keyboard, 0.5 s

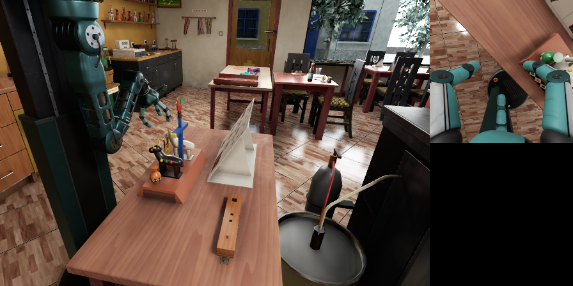R -257 393 1062, 30 94 18, 12 15 -98, 89, tips 0 -53 152, 46 26 153, -46 26 153. Base. Camera 558, 1 44 90, 100 -3 0

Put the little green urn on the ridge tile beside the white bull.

esc
